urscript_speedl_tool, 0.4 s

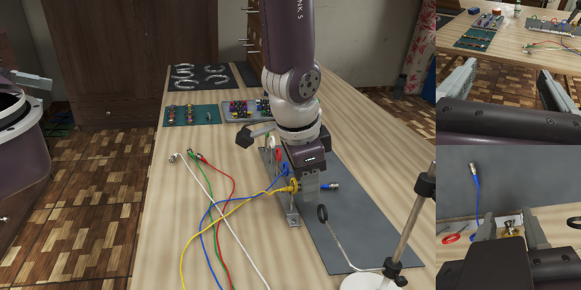R 158 349 445, 26 95 15, 10 12 -99, 43. L -410 248 661, 92 32 25, 22 11 -97, 94. Camera 423, -1 51 86, 100 1 0

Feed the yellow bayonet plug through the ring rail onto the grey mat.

speedl(in_tool([-0.001, 0.000, -0.001, 0.01, 0.01, 0.00]), a=5) # right
rq_move(255) # right
speedl(in_tool([0.000, 0.000, 0.000, 0.00, 0.00, 0.00]), a=5) # left
rq_move(0) # left
